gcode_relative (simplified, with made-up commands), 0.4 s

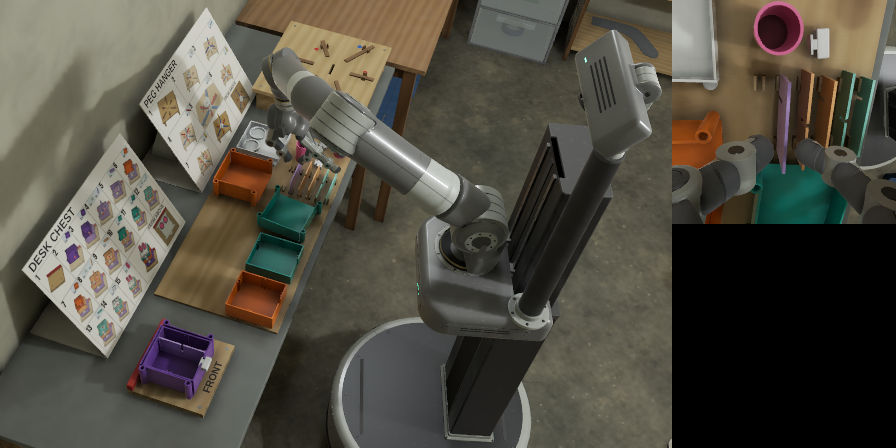R 464 -346 107, -15 4 -99, -95 26 16, 16, tips 0 -20 176, 30 123 159, 0 19 178, -30 123 159. Base. Camera 458 1107 1608, -6 -63 -77, -100 -3 9

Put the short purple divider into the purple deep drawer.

G91 G1 X0.3 Y-0.2 Z-8.4 A0.3 B0.1 C-0.1 S16.9
